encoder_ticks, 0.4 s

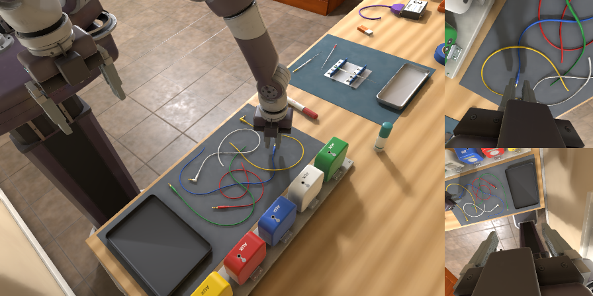R joints -40 21 0 111 0 49 40, 347 50 379, 0 0 -100, 0 -100 0, 94. L joints 29 67 23 68 -5 23 -81, 441 408 34, -2 3 -100, -84 -54 1, 17. Torso joints 898. Camera 809 -29 720, -52 37 -77, 69 72 -12
1595,2282,2045,3306,2048,2607,2502,94,2376,2810,2312,2818,1991,2304,1123,17,898

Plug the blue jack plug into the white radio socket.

1595,2282,2045,3306,2048,2607,2502,94,2370,2833,2307,2798,1991,2305,1129,17,898
